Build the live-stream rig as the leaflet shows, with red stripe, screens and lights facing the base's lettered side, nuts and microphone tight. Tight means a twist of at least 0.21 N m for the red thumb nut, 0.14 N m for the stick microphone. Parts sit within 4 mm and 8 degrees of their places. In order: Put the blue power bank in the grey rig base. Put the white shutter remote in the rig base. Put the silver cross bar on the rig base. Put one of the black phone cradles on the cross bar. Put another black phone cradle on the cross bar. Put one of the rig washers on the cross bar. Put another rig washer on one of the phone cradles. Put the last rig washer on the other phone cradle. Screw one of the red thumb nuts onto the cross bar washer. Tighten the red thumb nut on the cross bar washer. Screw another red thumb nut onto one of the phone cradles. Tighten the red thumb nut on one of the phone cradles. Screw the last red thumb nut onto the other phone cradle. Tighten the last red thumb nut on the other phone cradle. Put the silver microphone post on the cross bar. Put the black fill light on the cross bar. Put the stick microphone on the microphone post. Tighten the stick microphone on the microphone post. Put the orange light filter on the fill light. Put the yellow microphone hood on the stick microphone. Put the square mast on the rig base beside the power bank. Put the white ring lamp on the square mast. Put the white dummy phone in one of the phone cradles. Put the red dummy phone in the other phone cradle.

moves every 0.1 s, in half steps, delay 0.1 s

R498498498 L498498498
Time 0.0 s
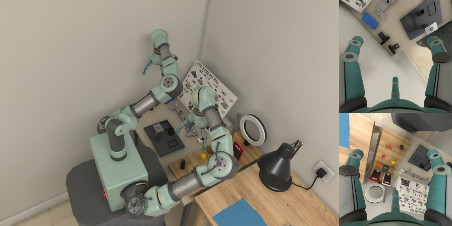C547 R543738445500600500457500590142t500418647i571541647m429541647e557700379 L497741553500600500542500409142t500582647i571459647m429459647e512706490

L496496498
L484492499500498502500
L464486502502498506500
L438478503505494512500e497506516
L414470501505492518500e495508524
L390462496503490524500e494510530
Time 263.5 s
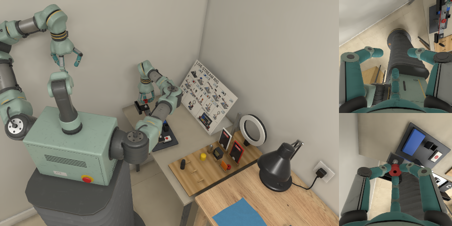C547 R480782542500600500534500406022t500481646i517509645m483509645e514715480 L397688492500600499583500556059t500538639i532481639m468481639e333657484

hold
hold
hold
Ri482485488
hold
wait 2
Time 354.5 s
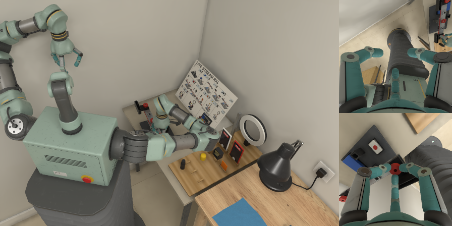C547 R504789484500600500431500427023t500480646i516509645m483508646e555735435 L397688492500600499583500556059t500538639i532481639m468481639e333657484

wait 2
Rt500502499i498500499m502498499
Rt500499500i499500500m500499500
Rt500498500i501501500m499501500
Rt500498500i502501500m498501500
hold
Ri501501500
R500496498
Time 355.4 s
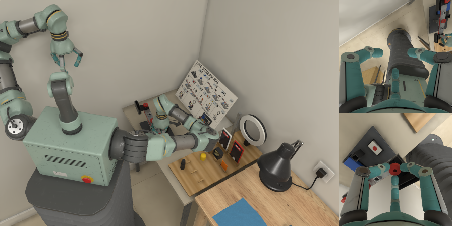C547 R504789484500600500430500429028t500477646i518510645m480509646e555735435 L397688492500600499583500556059t500538639i532481639m468481639e333657484

R498490498
R498488498500476500500t500499500i501501500m499501500
R498490498500432500500
R500494498500392500500i502501500m498502500e507474510
R500498498500370500500i502501501
R500498498500364500500t500499500i502501501m499502500
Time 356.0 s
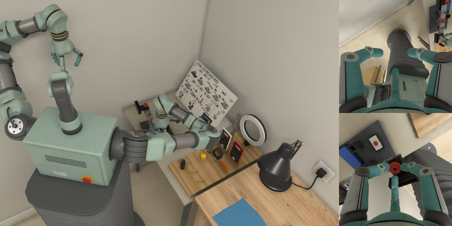C547 R503788484500600500455500411030t500476646i519511645m479510646e555732436 L397688492500600499583500556059t500538639i532481639m468481639e333657484

R500498498500362500500i502501501
R500496498502360500500
R498496496502360500500
R498496496500360500500
R500498498500362500500
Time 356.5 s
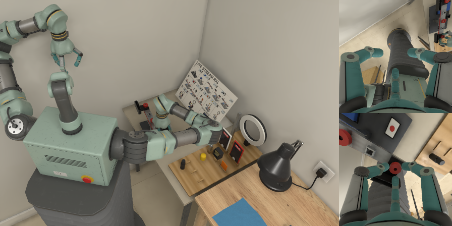C547 R504788484500600500552500414033t500475646i521512646m478512646e557725438 L397688492500600499583500556059t500538639i532481639m468481639e333657484

R500498498500362500500
R500498498500362500500
R498496498500360500500
R500496498500360500500
R498496498500360500500
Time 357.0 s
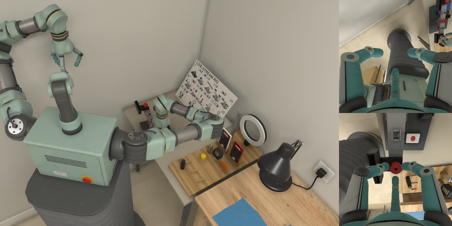C547 R504788484500600500600500499033t500475646i521512646m478512646e558718440 L397688492500600499583500556059t500538639i532481639m468481639e333657484

R500498498500360500500
R498498498500360500500
R500498498500362500500
R498500498500386500500t500507500i493496500m507496500
R498504498500430500500t500503500i499499500m501500500
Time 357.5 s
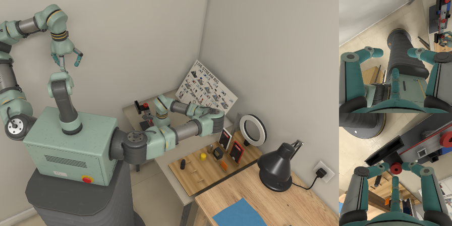C547 R504788484500600500553500585033t500475646i521512646m478512646e558711442 L397688492500600499583500556059t500538639i532481639m468481639e333657484

R498506498500468500500t500504499i494497498m506497498
Rt500504500i495498500m504498500
R500500498500522500500t500503501i501501501m499501501
R500500498498568500500t500499500i500501500m500501500
R500500498498610500500t500502498i494497497m506497497
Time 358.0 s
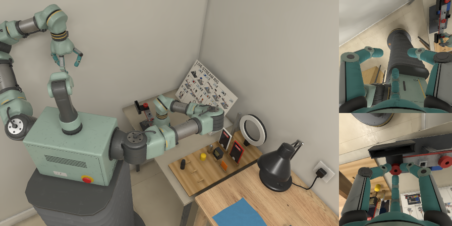C547 R503789484500600500526500597024t500481647i518510647m482510647e558710443 L397688492500600499583500556059t500538639i532481639m468481639e333657484

R500500498500632500500t500503498i492497497m507495497
R500500496500640500500
R500500496500640500500m505496498
R500500494500640500500
R500500494500640500500i493498497
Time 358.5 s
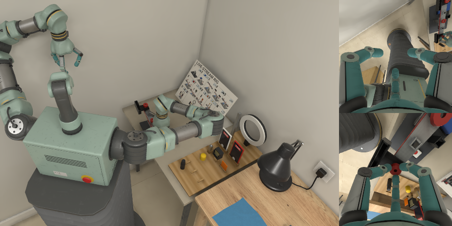C547 R504789484500600500591500541023t500481646i518509646m483511646e558715441 L397688492500600499583500556059t500538639i532481639m468481639e333657484

R498500494500640500500
R498500496500640500500
R498500496498640500500
R498498496498640500500e492544492
R498498496500640500500
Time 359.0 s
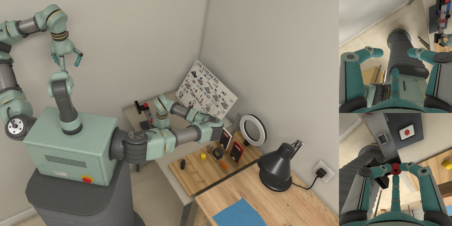C547 R504789484500600501583501444023t500481646i518508646m484511646e558722439 L397688492500600499583500556059t500538639i532481639m468481639e333657484

R498498494500640500500
R498500496500640500500
R498500496500640500500
R498500498500640500500t500504498i495500498m503497498
R498500498500640500500
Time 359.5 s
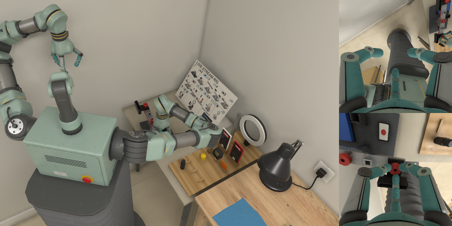C547 R504789484500600500494500400022t500481646i516508645m484510646e556730436 L397688492500600499583500556059t500538639i532481639m468481639e333657484

R498500498498616500500
R498500496498572500500i496499499
hold
hold
hold
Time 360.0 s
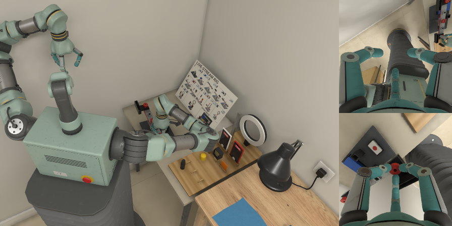C547 R504789484500600500430500429021t500481646i516509645m484510645e554736435 L397688492500600499583500556059t500538639i532481639m468481639e333657484

Ri497498499
Rt500503499i498498500m502498499
Rt500501500i499500500m501499500
Rt500499500i500501500m499501500
Rt500498500i502502500m498501500
R500500498
Ri501501500
hold
R498492498
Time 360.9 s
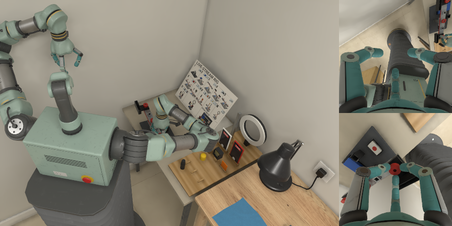C547 R504789484500600500430500429026t500478646i518510645m482511645e554736435 L397688492500600499583500556059t500538639i532481639m468481639e333657484

R498488498502492498500t500499500i501501500m499501500
R498488498502454500500
R500492498500410500500i502501500m499501500
R500496498500378500500t500499501i502501501m498501501
R500498498500366500500t500498500i502502501m498501501
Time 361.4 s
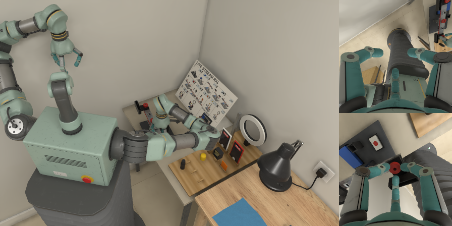C547 R503788484500600500455500411029t500477646i519511645m481512645e555733436 L397688492500600499583500556059t500538639i532481639m468481639e333657484

R500498498500362500500i502502501m498501501
R498496498500362500500t500499500
R498496498500360500500
R498496498500360500500m499500500
R500498498500360502500
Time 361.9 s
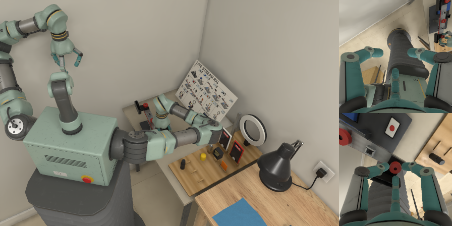C547 R503788484500600500552500414033t500475646i521512646m479513646e557725438 L397688492500600499583500556059t500538639i532481639m468481639e333657484

R500498498500362502500
R500498498500362502500
R498496498502362500500
R498496498502360500500
R498496498500360500500
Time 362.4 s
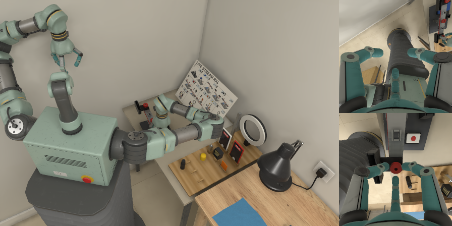C547 R503788484500600500600500499033t500475646i521512646m478513646e558718440 L397688492500600499583500556059t500538639i532481639m468481639e333657484

R500498498500360500500
R500498498500362500500
R500498498500362500500
R498498498500368500500t500504500i497498500m503498500
R498502498500406500500t500511500i491495500m509494500
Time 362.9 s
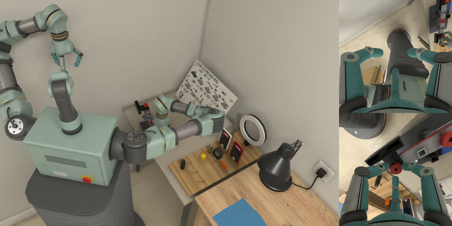C547 R504788484500600500553500585033t500475646i521512646m479512646e558712442 L397688492500600499583500556059t500538639i532481639m468481639e333657484

R498504498500450500500t500503499i496497499m504497499
R498504498t500502500i498499500m502499500
R498502498500504500500t500503499i497498498m504499498
R498502498500544500500t500507498i492495497m508496497
R498500498500588500500
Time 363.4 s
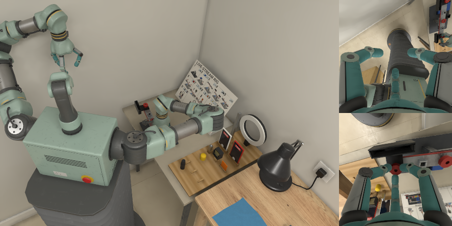C547 R503789484500600500526500597022t500482646i516510646m483509646e557709443 L397688492500600499583500556059t500538639i532481639m468481639e333657484

R500500498500622500500
R500502498500638500500i493497497
R500502496500642500500
R500504496500642500500i494498497m506496497
R500504496500642500500t500503499i492497497m507496497
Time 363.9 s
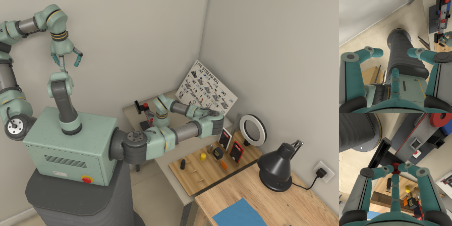C547 R503789484500600500591500542015t500486645i515507646m485509646e558714441 L397688492500600499583500556059t500538639i532481639m468481639e333657484

R500504496500642500500i491496496m508495496
R500504494500644500500t500504498i490496495m509494495
R500504494498644500500t500505498i489495495m510494495e493544490
R498504494498644500500t500506497i488495494m511493494
R498504494498642500500
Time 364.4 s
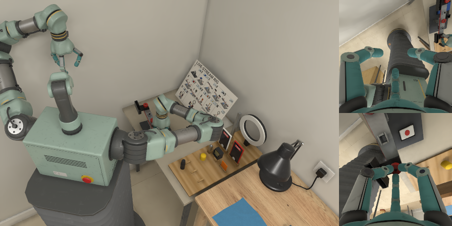C547 R504789484500600501583501444015t500486645i515506646m486509645e558721439 L397688492500600499583500556059t500538639i532481639m468481639e333657484

R498504494500642500500
R498504494500642500500
R498502496498642500500
R498502496498642500500
R498502496498642500500
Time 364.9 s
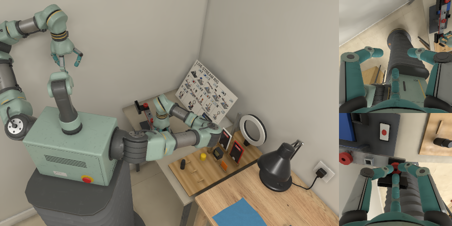C547 R504789484500600501496501400015t500486645i516506646m486508645e556729437 L397688492500600499583500556059t500538639i532481639m468481639e333657484

R498502496500636500500
R498502496500598500500
hold
hold
hold
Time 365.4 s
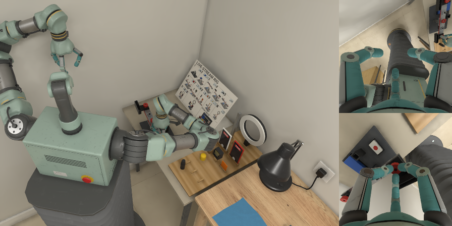C547 R504789484501600501431501428015t500486645i516506646m486508645e555735436 L397688492500600499583500556059t500538639i532481639m468481639e333657484

hold
Rt500507497i487496494
Rt500503499i491498496m507496497
Rt500496501i499503499m499500500
Rt500491502i504506501m493503501
Rt500490502i505507501m492504501
Rt500489503i507506502
R500502498t500491502i503502501m497502501
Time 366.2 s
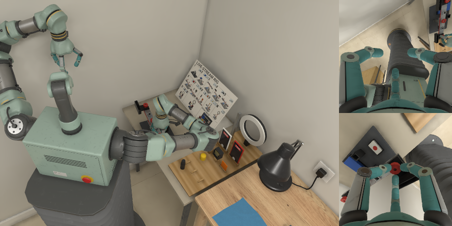C547 R503789484501600500430501428028t500479646i519511646m481511646e554735436 L397688492500600499583500556059t500538639i532481639m468481639e333657484

R500498498500502500500t500497500i501500500
Rt500501500
R498492498
R498490498500494500500t500501500i501500500
R498490498500456500500
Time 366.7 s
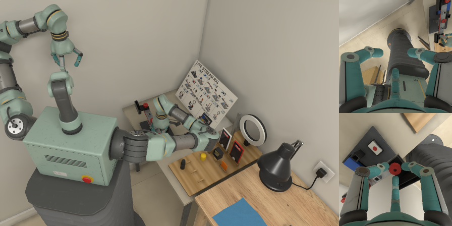C547 R503789484500600500430500429033t500475647i521512647m479512647e554735436 L397688492500600499583500556059t500538639i532481639m468481639e333657484

R500494498500412500500
R500496498500378500500
R500496498500364500500e509468510
R500496498500362500500
R500496498500360500500
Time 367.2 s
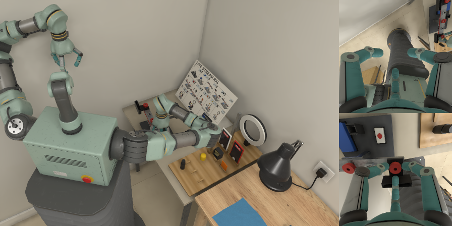C547 R503788484500600500493500400034t500475647i522512647m479512647e556730437 L397688492500600499583500556059t500538639i532481639m468481639e333657484

R498496498500360500500
R498498498500360500500
R498498498500362502500
R500498498500362502500
R500496498500362500500
